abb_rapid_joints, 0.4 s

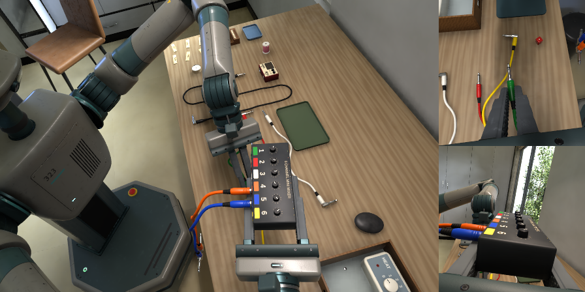R joints 93 19 -75 51 -11 79 -77, 696 38 1078, -34 94 0, 94 34 3, 70. L joints 129 42 -120 117 105 -50 21, 599 129 874, 32 -35 -88, -75 -66 0, 11. Torso joints 453. Camera 777 -232 1601, -33 50 -80, 91 38 -14
T_ROB_R: MoveAbsJ [93.3,19.0,-74.7,51.4,-10.7,78.7,-76.8], vmax, fine, tool0;
T_ROB_R: g_MoveTo 70.0;
T_ROB_L: MoveAbsJ [129.1,41.9,-119.9,116.8,104.5,-49.9,20.6], vmax, fine, tool0;
T_ROB_L: g_MoveTo 11.3;
Set_torso [453.4];

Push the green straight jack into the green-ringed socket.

T_ROB_R: MoveAbsJ [93.4,19.0,-74.8,51.3,-10.6,78.8,-76.5], vmax, fine, tool0;
T_ROB_R: g_MoveTo 60.0;
T_ROB_L: MoveAbsJ [142.7,41.3,-119.9,116.1,110.4,-59.9,37.5], vmax, fine, tool0;
T_ROB_L: g_MoveTo 0.3;
